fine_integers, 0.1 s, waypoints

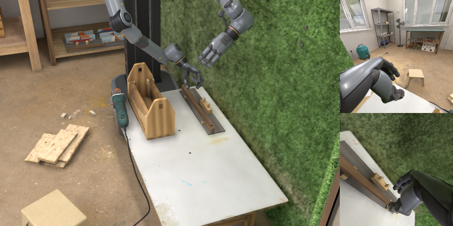R 347 191 455, 50 -7 -86, 7 100 -5, 36, tips 17 21 124, 26 73 125, 6 73 125, -13 41 67. L 741 102 853, -29 -48 -83, -80 60 -7, 36, tips 17 -20 124, 26 -73 125, 6 -73 125, -15 -74 121. Base. Camera 2218 -427 1711, -78 20 -59, 24 97 1
34717,19078,45491,724,26118,-834,3564,1696,2069,12370,2590,7299,12491,560,7266,12470,-1314,4072,6685,74140,10223,85280,11458,-23410,4368,3615,1666,-2020,12352,2590,-7290,12456,560,-7282,12476,-1495,-7352,12128,0,0,0

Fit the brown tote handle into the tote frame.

34313,20883,44958,-795,25764,-572,3571,1694,2082,12384,2607,7236,12442,560,7283,12476,-1296,3992,6686,74235,10232,85391,11473,-23469,4330,3674,1668,-2030,12353,2580,-7236,12458,560,-7264,12432,-1505,-7356,12125,-9,0,3
